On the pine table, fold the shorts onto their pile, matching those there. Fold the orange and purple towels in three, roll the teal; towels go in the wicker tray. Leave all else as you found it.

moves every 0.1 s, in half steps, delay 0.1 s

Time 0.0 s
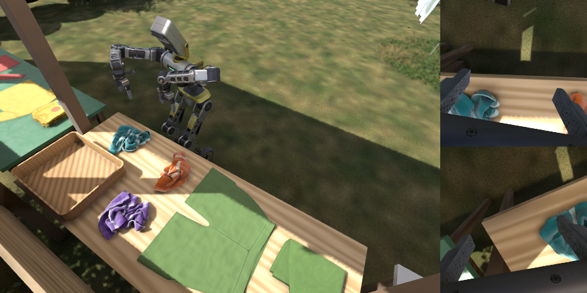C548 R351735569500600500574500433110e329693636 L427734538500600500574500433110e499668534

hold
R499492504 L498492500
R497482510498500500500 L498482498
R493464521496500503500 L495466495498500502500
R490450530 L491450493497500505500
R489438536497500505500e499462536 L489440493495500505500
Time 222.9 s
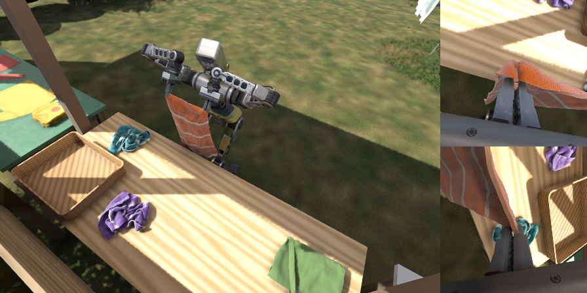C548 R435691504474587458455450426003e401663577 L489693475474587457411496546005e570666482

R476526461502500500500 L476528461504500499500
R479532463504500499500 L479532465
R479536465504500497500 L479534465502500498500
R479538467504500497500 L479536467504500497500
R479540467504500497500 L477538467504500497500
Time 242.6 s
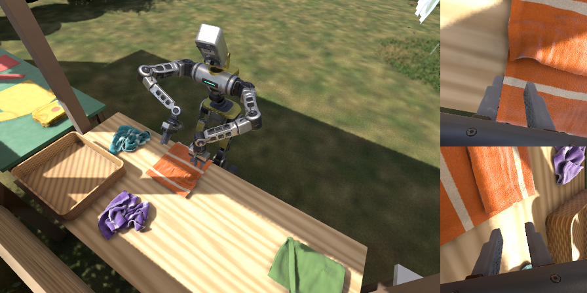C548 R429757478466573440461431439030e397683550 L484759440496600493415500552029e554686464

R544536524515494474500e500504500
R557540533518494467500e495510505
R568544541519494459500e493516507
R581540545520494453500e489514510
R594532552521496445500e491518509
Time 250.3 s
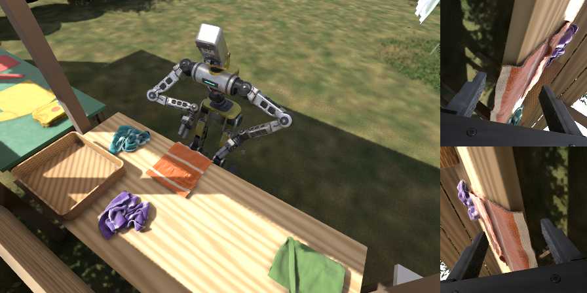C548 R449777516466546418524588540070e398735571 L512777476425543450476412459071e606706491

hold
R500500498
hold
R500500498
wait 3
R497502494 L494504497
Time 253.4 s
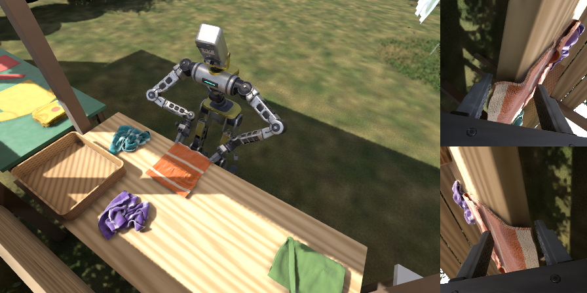C548 R444784502466547418524588540055e398733569 L501783468425544450476412459056e595713482

R502498502500500500495 L500498502500500500495
hold
R502498502500500500495 L502500502498500500495
R503498504 L503498504
R503498504500500500495 L503498504500500500495
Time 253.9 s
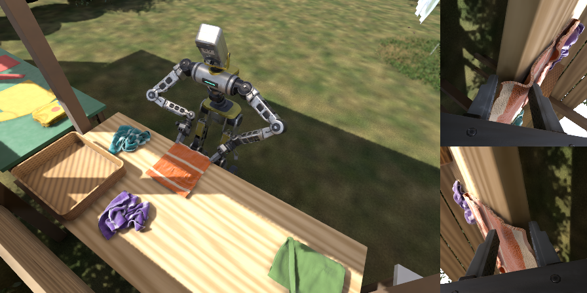C548 R444783503466547418524588540040e398734569 L501783468425543449476412460041e596713483

hold
R500498502500500500495 L502498502500500500495
R500498502e499496496
R500498502500500500495e499496496 L500498502500500500495
Re501498496
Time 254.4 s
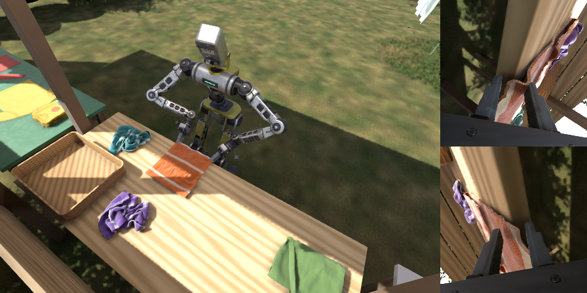C548 R445782503466547418524588540025e398733568 L501782469425543449476412460026e596713483

R500500500500500500495 L500500500500500500495
L500500500
R500500500500500500495 L500500500500500500495
R500500500500500500510 L500500500500500500510
R500502502 L500500502
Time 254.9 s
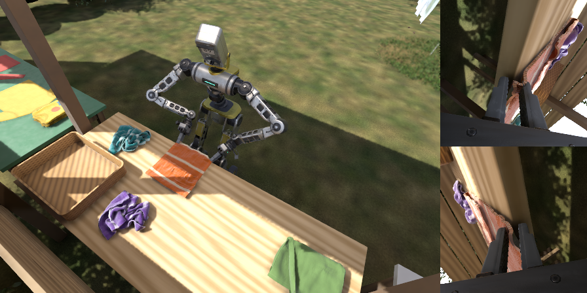C548 R445782503466547418524588540015e398733568 L501782469425543449476412460016e596713483

R502502502500500500516 L500502502500500500512
R503502504 L502502502
R502500502500500500510 L502502502500500500510
R500500502 L503502504
R500502502500500500510 L501502504500500500510
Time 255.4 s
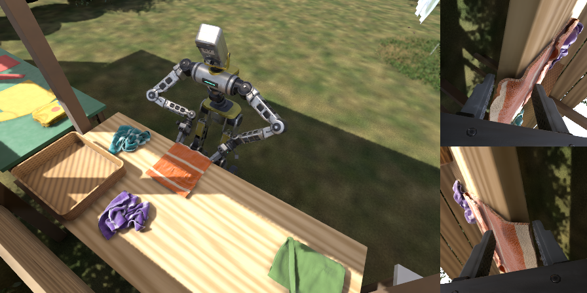C548 R445783504466547418524588540050e398733568 L502783469425543449476412460050e597713483

R503502504 L501500504
L502500502
hold
hold
hold
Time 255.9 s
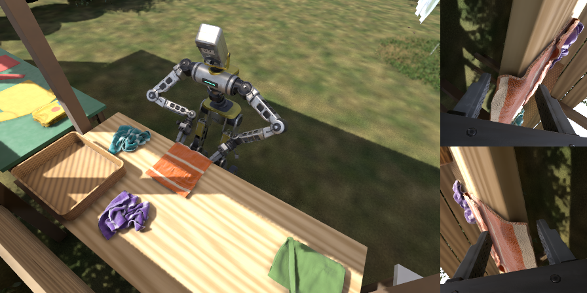C548 R445783504466547418524588540060e399734568 L502783470425543449476412460060e597713483

R500502502496500503500 L500502502496500503500
R502504502491500505497 L501504504493498505497
R502506502487500508500 L501506504487496508500
R500506502481500511500 L502506502481496509500
R498504500478500513500 L500504500477498511500
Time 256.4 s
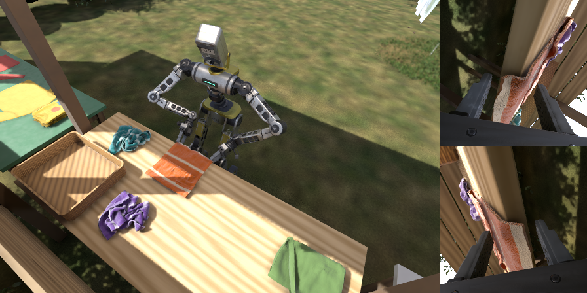C548 R446784505464539415520592534057e400736569 L502784471424536445480408466057e596715483

R500500498478500513500 L500502498478498513500
R497498494485500510500e510518511 L497500494485498508500
R493498491 L495498491492498503500
R490498489 L492498487
R494500489500500500500 L492498487
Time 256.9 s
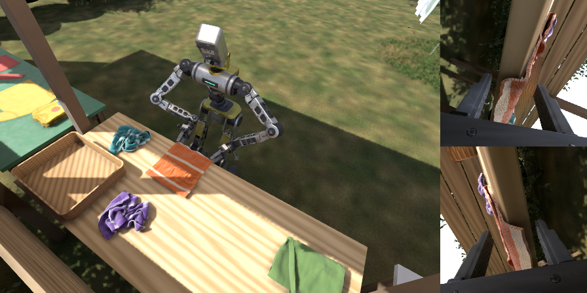C548 R445784503462524411512597521057e403740570 L501784469423523440488403479057e592721483

R497500492
hold
hold
hold
R500492502500500500495 L502494502500500500495
R503486506 L503488504
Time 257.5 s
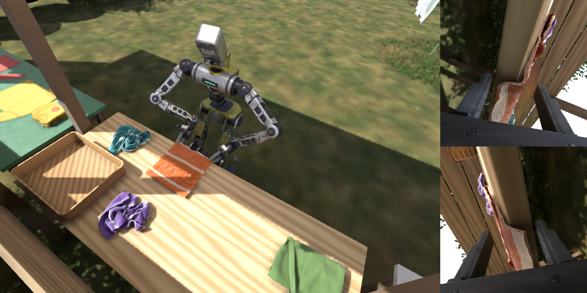C548 R444784502462524411512597521057e403740570 L501784468423523440488403479057e592721483

R505486507500500500495 L503486508500500500495
R505490509 L505490509
R505492507500500500495 L505494507500500500495
R505496507 L505496505
R503496504500500500495 L503496506500500500495
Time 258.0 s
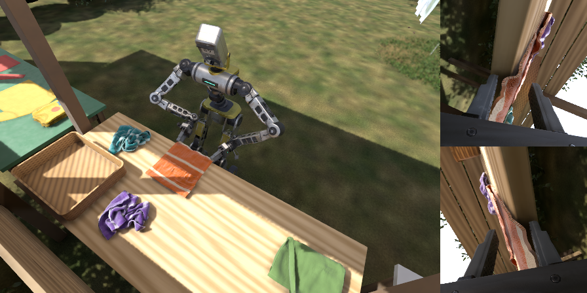C548 R445781504462524411512597521042e402740570 L502781470423523440487403479042e594720484

R503498504 L503496506
R502498502500500500495 L503498504500500500495
R503500504
R502500502500500500495 L502500502500500500495
R500500502
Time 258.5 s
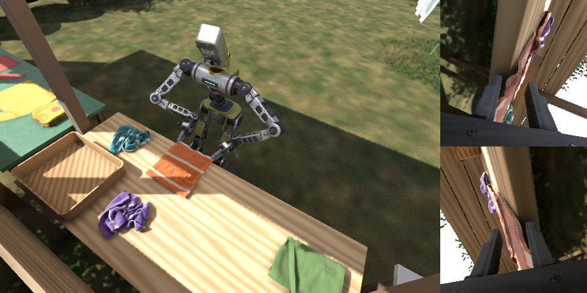C548 R446780505462524411512597521032e402740571 L502780471423523440487403479032e594719484

R500502502500500500495 L500502502500500500495
R500504502 L500504502
R500506502500500500495 L500506500500500500495
R502506500 L500506500
R502504500500500500495 L500502500500500500495
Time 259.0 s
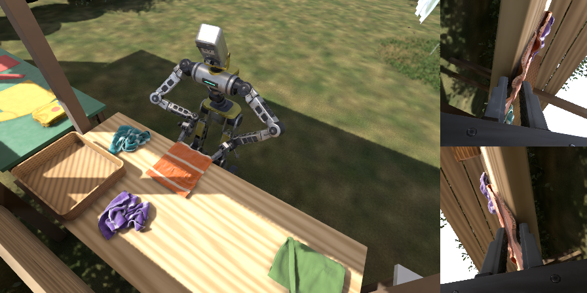C548 R446781505462524411512597521017e402740571 L503781471423523440487403479017e594720484

hold
L500500500
hold
R500500500500500500497 L500500500500500500497
hold
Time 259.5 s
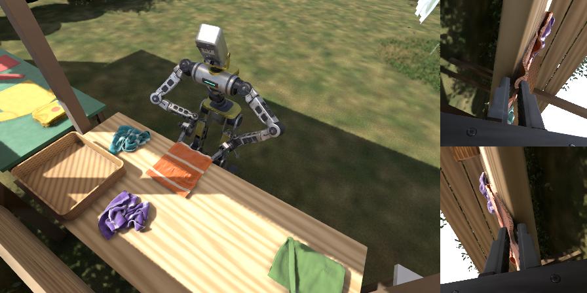C548 R446781505462524411512597521008e403740571 L503781471423523440487403479008e594720484

R500502500 L500502500500500500497
Le493500495
R500504500500500500497 L500502502500500500497
L500502502
R500502500500500500497
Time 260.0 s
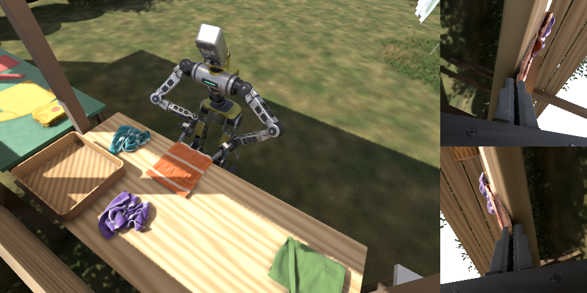C548 R446782505462524411512597521003e403741571 L503782471423523440487403479002e593720484

R500502500 L500502500500500500505
hold
R500502502500500500505
hold
R500500500
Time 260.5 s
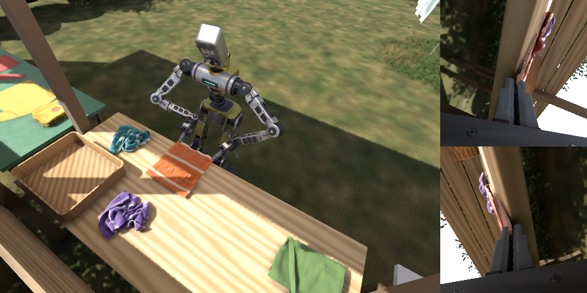C548 R446782506462524411512597521003e403741571 L503782472423523440487403479003e593720484

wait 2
R500498500504500497500 L500500500504500497500
R500498502509500495500 L500498500509500495500
R500496502515500490500 L500496500515500492500
R503496504520500487500 L502496502519500489500
R503496504524500487500 L503494504524500487500
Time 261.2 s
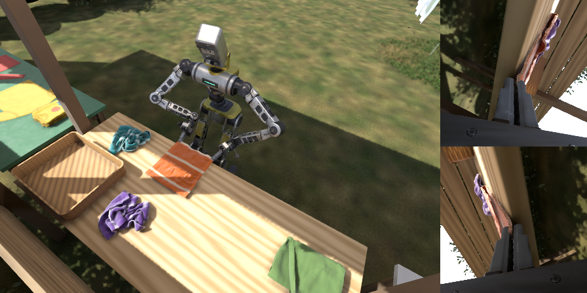C548 R446782506463533413517594528003e401739572 L503781472425531442483406471003e596717484

R503494504526500484500 L503494506526500484500
R503492506526500484500 L503492506526500484500
R505494507526500484500e485476494 L503494508526500484500
R505492507526500484500 L503492508526500484500
R505492507526500484500 L505492507526500484500
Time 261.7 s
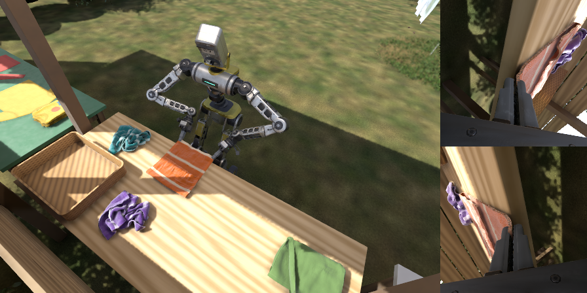C548 R447780507470557424530582549003e397733571 L504780473431554452471418451003e600709484

R505492509526500484500 L505492509526502484500
R507492509526500484500 L506494511526500484500
R507492509526500484500 L506494511528500484500
R508492511526500484500 L508492511528500482500
R508492513526500484500 L508492513526500482500
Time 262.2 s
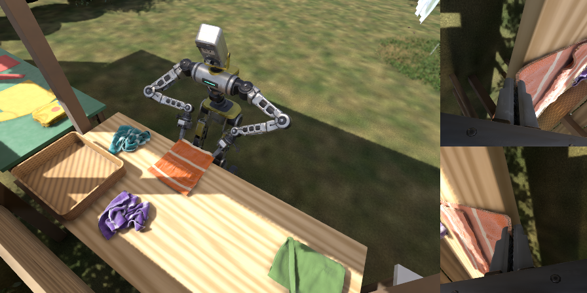C548 R449778509478576438539565565003e394729571 L505778475439571466461435435003e601703484

R508492515526500484500 L510492515526500484500e493474491
R508492517526500484500 L510492517528500484500e495474491
R510490517526500484500 L510490517528500484500e493484495
R510488517526500484500 L511490519528500484500e495492497
R511488519528500484500 L511490519528500484500
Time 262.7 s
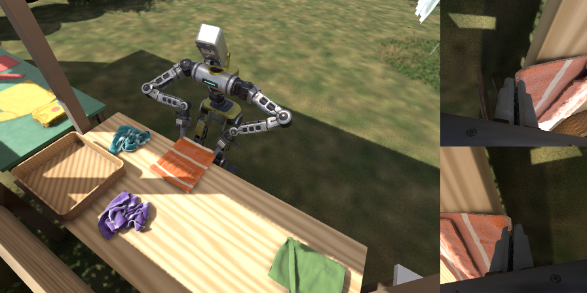C548 R451775513490590458547541578003e392724570 L507775479450585485453459422003e600697483

R511488519528500484500 L511488521526500484500
R513484520526502484500 L513484522526500484500
R515482524524500485500 L515482524524500485500
R516480526522500487500 L514480526522500487500
R516478528520500487500 L516478528522500487500
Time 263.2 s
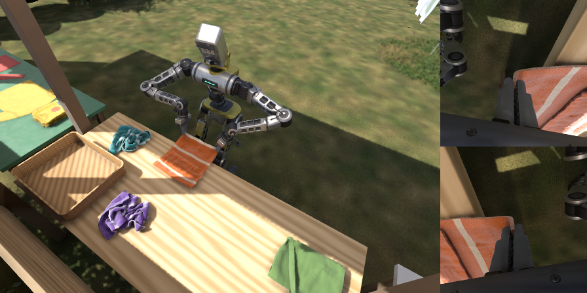C548 R455771519505598482551512585003e391720568 L511771485464593507448487415003e598694481

R521476531520500487500 L519476532522500487500
R521476535522500487500 L521476535522500487500
R523474537522500487500 L523474537520500487500
R523474537521500489500 L523474537520500487500
R521476535517500490500 L521476535519500489500
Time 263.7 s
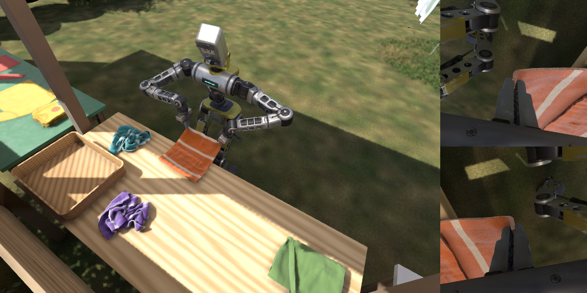C548 R460765527516599500552492585003e391719567 L516765493474594524448508415003e599693482

R516480528513500492500e497490496 L516480528515500492500
R511486521511500494500 L513486520509500495500
R508492511 L508492511506500497500
L503498504
hold
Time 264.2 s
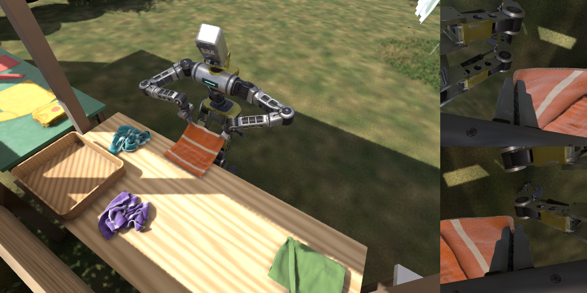C548 R464760534522597510551479583003e391717566 L520760500480592535449520416003e601693484

hold
hold
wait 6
R497494494 L497494494
R492486487 L492486489
R487478480498500500500 L487478480498500500500
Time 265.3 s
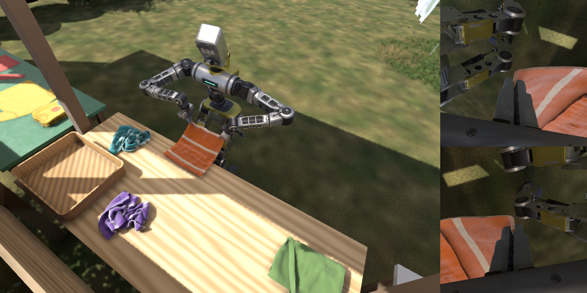C548 R464760533522597510551480583003e391717566 L520760499480592535449521417003e601693483

R484474472 L484474472
R481472466498500500500 L481472468498500500500
R479472465498500502500 L479472465498500502500e480482487
R477476463 L476476461496500503500
R476482461498500500500 L476482461
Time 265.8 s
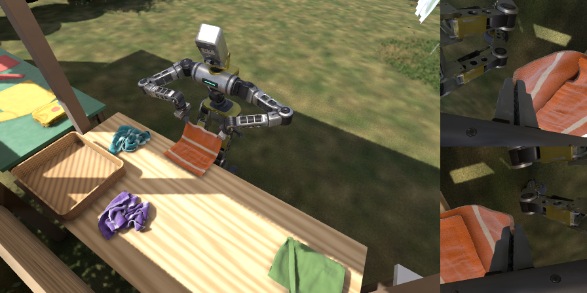C548 R459753526521597509551481584003e391713564 L515753492480592533449519416003e597690481

R476486459496500501500 L476486459498500500500
R474488459496500503500 L474488457498500502500
R474490457 L474490457498500502500
R474492455498500502500 L474492455496500503500
R474494455496500501500 L474494455
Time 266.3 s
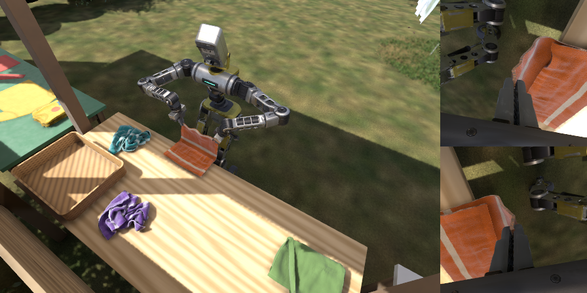C548 R452749514520598507551484584003e392709560 L508749480478593531448516416003e589687475

R474496457 L474498457
R474502457500500500500 L474502459
R474506459504500499500 L474506459504498497500e461492481
R476512461508500497500 L476512461507500495500
R476518461507500495500 L476518459507500495500
